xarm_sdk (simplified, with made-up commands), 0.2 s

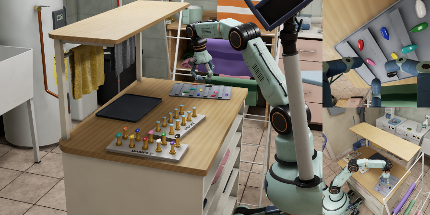R 395 -373 925, -22 -6 -97, 58 -81 -9, 41, tips 0 -35 138, 22 13 133, -21 12 133. Base. Camera -60 1735 1600, 29 -89 -36, -95 -31 0
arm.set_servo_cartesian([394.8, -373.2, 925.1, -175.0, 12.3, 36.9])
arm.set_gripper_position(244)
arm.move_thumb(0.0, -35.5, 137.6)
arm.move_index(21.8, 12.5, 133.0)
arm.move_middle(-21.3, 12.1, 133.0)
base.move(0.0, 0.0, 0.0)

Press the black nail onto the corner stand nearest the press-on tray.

arm.set_servo_cartesian([392.1, -402.7, 926.4, -178.8, 15.0, 20.4])
arm.set_gripper_position(183)
arm.move_thumb(0.0, -26.4, 132.7)
arm.move_index(18.1, 10.2, 133.1)
arm.move_middle(-18.6, 10.9, 132.9)
